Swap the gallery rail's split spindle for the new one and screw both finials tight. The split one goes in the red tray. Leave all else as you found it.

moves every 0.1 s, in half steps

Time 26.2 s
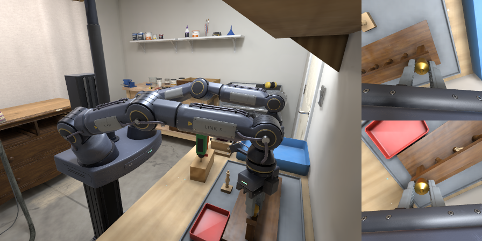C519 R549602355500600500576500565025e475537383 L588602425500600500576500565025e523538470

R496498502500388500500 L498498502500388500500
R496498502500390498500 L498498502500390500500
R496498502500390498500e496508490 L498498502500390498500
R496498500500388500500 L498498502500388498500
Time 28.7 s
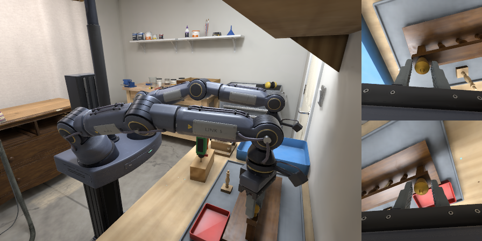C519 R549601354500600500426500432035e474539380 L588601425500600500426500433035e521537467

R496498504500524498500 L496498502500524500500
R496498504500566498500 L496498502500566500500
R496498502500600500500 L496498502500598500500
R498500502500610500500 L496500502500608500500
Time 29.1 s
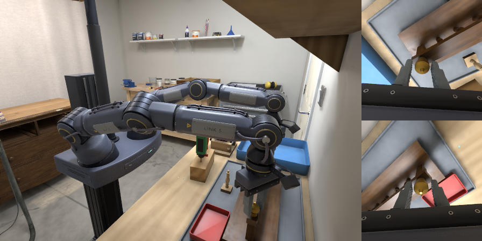C519 R548601354501600500406501466035e473538379 L588601425500600500406500466035e521537467

R496500502500612500500 L496500502500612500500
R496498504502610500500 L496498502500612500500
R496498502502612500500 L496498502500612500500
R496498502500612500500 L496500502500612500500
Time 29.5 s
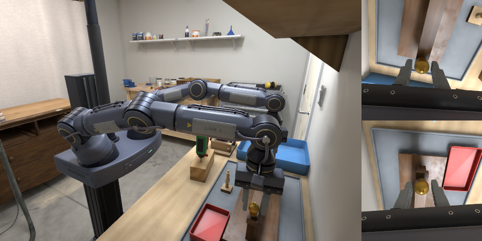C519 R549601355501600501410500544035e474538380 L588601425500600500410500544035e522538468

R496500502500610500500 L496498502500610500500
R496498502500612500500 L496498502500612500500
R496500502502612500500 L496498502500612500500
R496500502502610500500 L496500502500610500500
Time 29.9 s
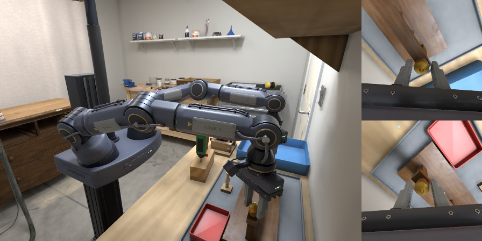C519 R549601354500600500467500595035e474537381 L588602425500600500468500595035e522538468

R496500502502612500500 L496498502500612500500
R496498502500610500500 L496498502500612500500
R496498502500612500500 L494498502500612500500
R496498502500612500500 L496500504500612500500
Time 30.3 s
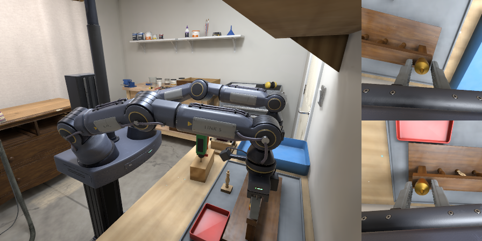C519 R549602354500600500535500594035e475537382 L588601424500600500536500593035e523539468

R496498502502612500500 L496498504500612500500
R496498502502612500500 L496500502500612500500
R496500502500612500500e502508498 L496498500500612500500
R496500502500612500500 L496498502500612500500
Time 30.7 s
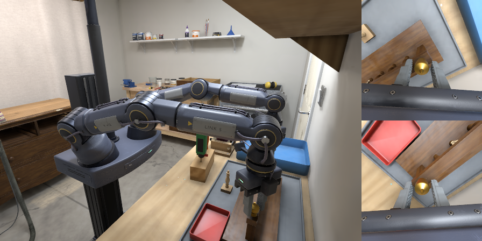C519 R549602355500600500595500531035e475537383 L588602424500600500595500531035e523539469

R496498500500612500500 L496498502500612498500
R496498502500610500500 L496498502500610500500
R496498504500612500500 L496498502500612500500
R496498502500614500500 L496500502500612500500
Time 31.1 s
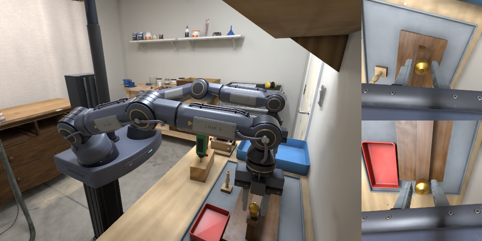C519 R548602355500600500589500454035e475537383 L588602424500600500588500453035e524539470

R496498500500612500500 L496498502500612500500
R496500502500612498500 L496500502500614500500
R496500502500588498500 L496500502500590500500
R496498502500546500500 L496498504500546500500
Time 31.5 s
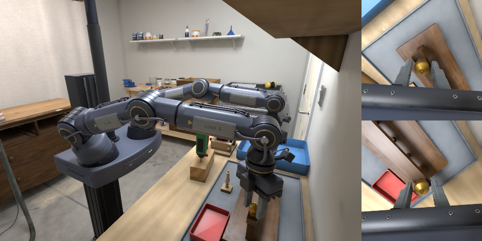C519 R548602355500600500535500406035e475536384 L588602424500600501534501406035e524539470

R498498502500514500500
hold
R496498502500500500483 L496498502498500500483
L496498502
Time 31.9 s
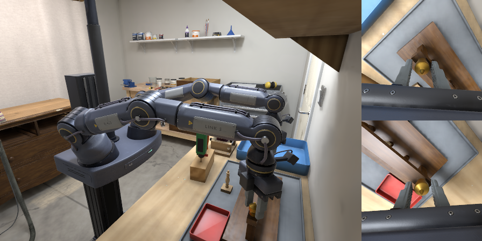C519 R549602355500600500528500404035e476537384 L588602425500600501528501404035e524539471

hold
hold
hold
hold
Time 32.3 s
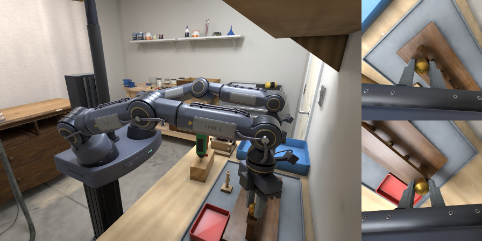C519 R549602355500600500528500404025e476537384 L588601425500600500528500404026e524539471

L496500502502498498491
R496498502500500498491
R496498502500476498500 L496500502500476500500
R496498502500434500500 L496500502500436500500
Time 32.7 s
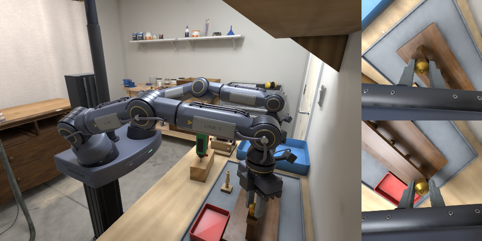C519 R549602355501600500540500408025e475536384 L588601425500600500539500408025e524538471

R496498502500400500500 L496500502500402500500
R496498502500390500500 L496500502500390500500
R496498502500388500500 L496500502500386500500
R496498502498386500500 L496500502500386500500
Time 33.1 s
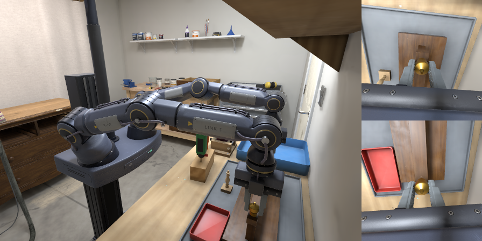C519 R549602355500600501593500462025e475537383 L588601425500600500593500462025e523538470

R496498502498386500500 L496500502500388500500
R496498502500390500500 L496500502500390500500
R496498502500388500500 L496500502500386500500
R496498502500388500500 L496500502500386500500
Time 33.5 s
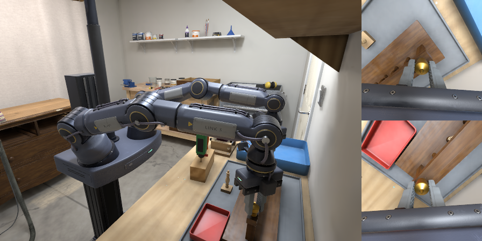C519 R549602355500600500592500539025e475537383 L588601425500600500592500539025e523538469

R496498502500388500500 L496500502500388500500
R494498502500388500500 L496500502500388500500
R494498502500386500500 L496500502500388500500
R494498502500388500500 L496500502500390500500
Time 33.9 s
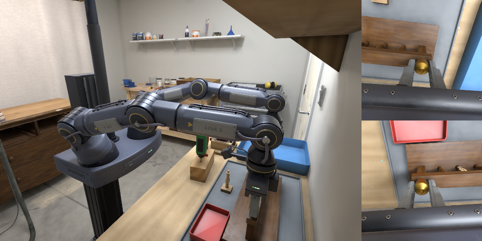C519 R549602355500600500537500593025e475538382 L588601425500600500537500593025e522538468

R496498502500388498500 L498500502500388500500
R496498502500388498500 L498500502500388498500
R496498500498388500500 L498498502500388498500
R496498500498388500500 L498498502500388498500
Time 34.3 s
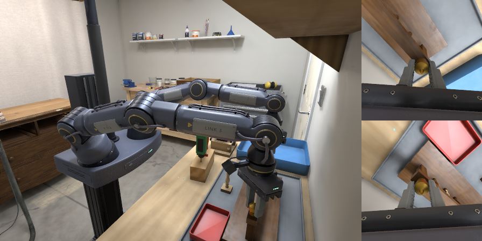C519 R549602355500600501460500591025e474538381 L588601424500600500460500592025e522538468

R494498500498388500500 L498498502500388500500
R496498500498386500500 L496498502500386498500
R496498500498388500500 L496498504500388498500
R496498500498390498500 L496498504500390500500
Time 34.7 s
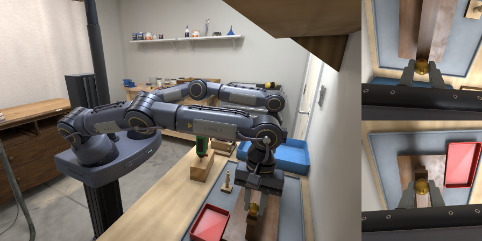C519 R549602355500600501406500535025e474538381 L588601424500600500407500536025e521537467

R496498500498390498500 L496498504500388500500
R496498500498386498500 L496498502500386498500
R496498500500390498500 L496498504500388500500
R496498500500386498500 L496498504500386500500
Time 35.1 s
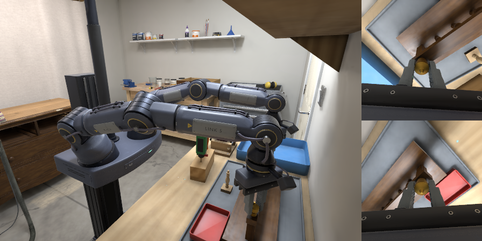C519 R548602355500600501409500459025e474538380 L588601424500600500409500458025e521537466

R496498500498410498500 L496498504500410498500
R496498500498452498500 L496498504500452500500
hold
R498498500500500500500
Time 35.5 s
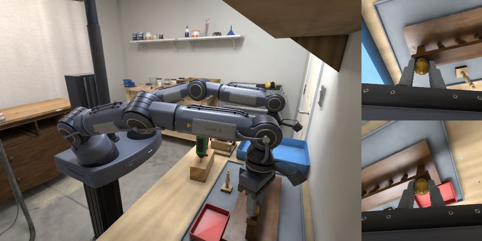C519 R548602355500600500426500432025e473538379 L588601424500600500426500432025e521537466

hold
hold
hold
R496498500500500500510 L498498502500500500510
hold
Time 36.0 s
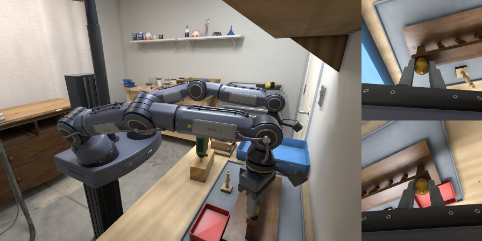C519 R549602355500600500427500432025e474539380 L588601424500600500426500433025e521538466

hold
hold
L494500502
hold
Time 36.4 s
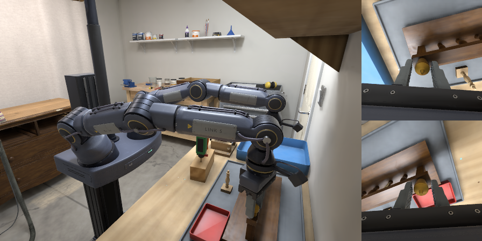C519 R548601354500600500427500432035e474539379 L588601425500600500426500433035e521538466

R496498504500526500500 L496498502500524498500
R496498504500566500500 L496498502500566498500
R496498502500598500500 L496498502500600500500
R496498502500610500500 L496498502500612500500
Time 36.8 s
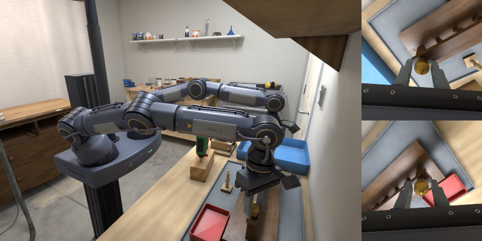C519 R548601354500600500406500466035e474538380 L588601424500600500406500466035e521537466

R498498502500612500500 L496500502500612500500
R496498502500612500500 L496500502500612500500
R496498502500614500500 L496500504500612500500
R496498502500612500500 L496498502500610500500
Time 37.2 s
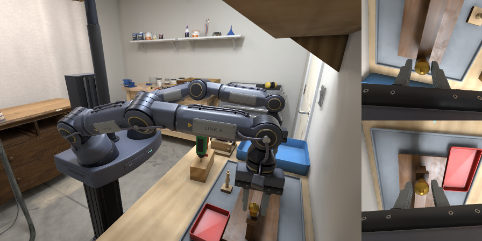C519 R549601354500600500410500543035e474538381 L588602425500600500410500544035e521537467

R496500504500612500500 L496498502500612500500
R496500502500612500500 L496498502500612500500
R496498502500610500500 L496500502500610500500
R496498502502612500500e500510498 L496498502500612500500
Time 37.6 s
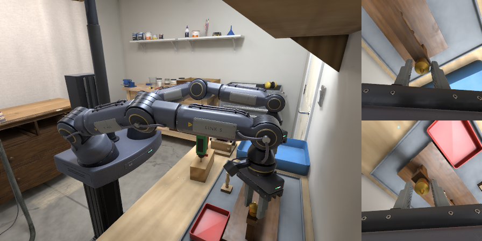C519 R549601354500600500459500591035e475538382 L588601424500600500459500591035e522538468

R496498502502610498500 L496500502500610500500e504512506
R494498500500614500500 L496498502500614498500
R494498502500612500500 L496498504500612498500
R496500504500612500500 L496498504500612500500
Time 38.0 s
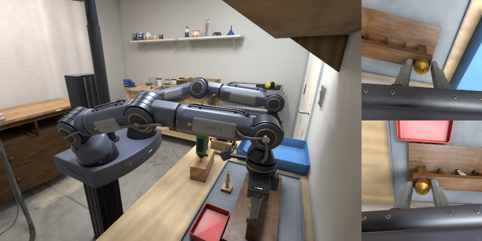C519 R548601354500600500544500590035e474537382 L588601425500600500545500589035e523537469

R496498502502612500500 L496498502500612500500
R498498502502610500500 L496500502502612500500
R496498502500612500500 L496498502502614500500
R496500502500614500500 L496500502500612500500
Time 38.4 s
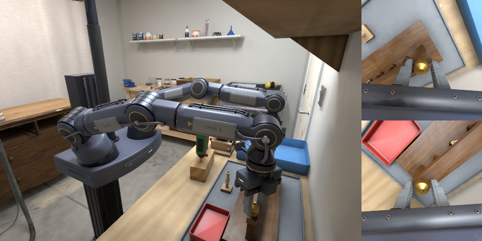C519 R549601355500600500595500531035e475537383 L588602425500600501595500530035e523539469

R496498502500612500500 L496498502498612500500
R496498502500614500500 L496498502500614500500
R496498502500612500500 L496498502500612500500
R496500500500614500500 L496500502500612498500
